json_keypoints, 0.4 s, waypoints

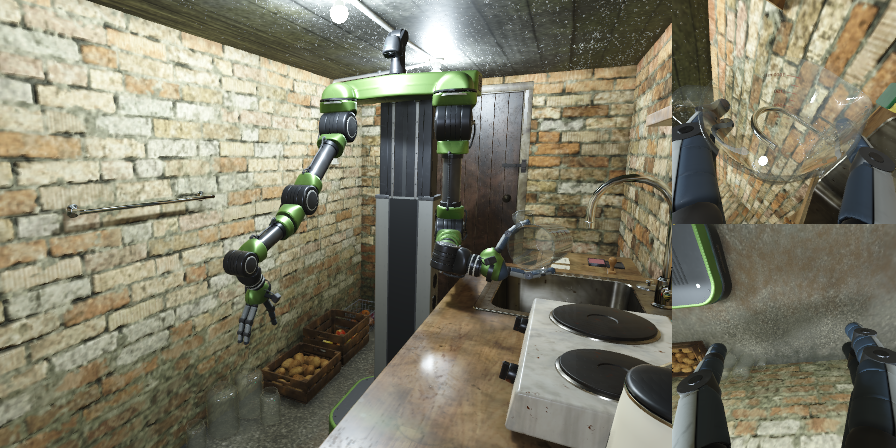R 600 -221 803, 0 0 -100, 100 0 0, 126, tips 0 -75 146, 12 74 147, -12 74 147. L 365 511 1086, -17 87 47, 22 50 -84, 117, tips 0 69 146, 12 -66 148, -12 -65 147. Camera 1546 558 1326, -87 -47 -16, -47 88 -1
{"right": {"points": [600.4, -220.6, 923.4, 527.0, -220.7, 803.5, 673.1, -220.7, 803.2], "thumb": [0.0, -74.8, 145.6], "index": [11.5, 73.6, 146.7], "middle": [-11.5, 73.6, 146.7]}, "left": {"points": [385.6, 407.0, 1029.6, 380.6, 545.1, 1028.3, 350.1, 477.1, 1143.2], "thumb": [0.0, 68.5, 146.4], "index": [11.5, -66.5, 147.7], "middle": [-11.5, -64.6, 147.4]}}

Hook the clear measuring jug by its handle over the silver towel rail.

{"right": {"points": [600.3, -220.7, 923.3, 527.1, -220.7, 803.4, 673.2, -220.7, 803.2]}, "left": {"points": [439.2, 326.3, 1031.6, 499.4, 444.8, 1054.4, 420.3, 404.4, 1139.9], "thumb": [0.0, 37.7, 150.5], "index": [11.5, -47.5, 151.6], "middle": [-11.5, -38.3, 150.3]}}
